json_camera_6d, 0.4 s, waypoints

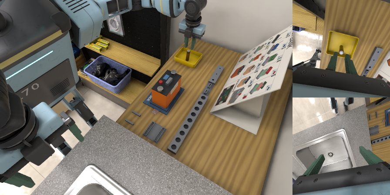R -188 123 375, 6 59 80, 65 -63 42, 110. L 216 -259 914, 7 58 81, 83 42 -37, 24. Base. Camera 692, -6 -59 -80
{"right": {"position": [-0.188, 0.123, 0.375], "rotation": [-0.755, -0.500, 0.424, 0.653, -0.631, 0.419], "gripper": 0.110}, "left": {"position": [0.216, -0.259, 0.914], "rotation": [0.559, -0.693, 0.455, 0.826, 0.422, -0.372], "gripper": 0.024}, "base": [0.000, 0.000, 0.000]}

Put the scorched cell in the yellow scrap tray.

{"right": {"position": [-0.188, 0.123, 0.375], "rotation": [-0.755, -0.499, 0.424, 0.653, -0.631, 0.419], "gripper": 0.110}, "left": {"position": [0.196, -0.302, 0.837], "rotation": [0.559, -0.693, 0.455, 0.826, 0.420, -0.375], "gripper": 0.088}, "base": [0.000, 0.000, 0.000]}
